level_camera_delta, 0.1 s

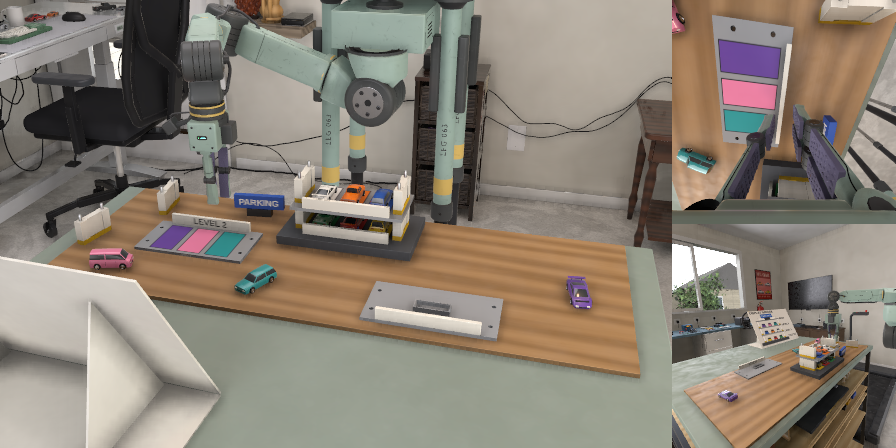R -229 557 1259, 1 100 0, 16 0 99, 22. Base. Camera 646, 0 45 90, 100 1 0

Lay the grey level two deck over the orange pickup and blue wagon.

R487508500499513501500 B500500500
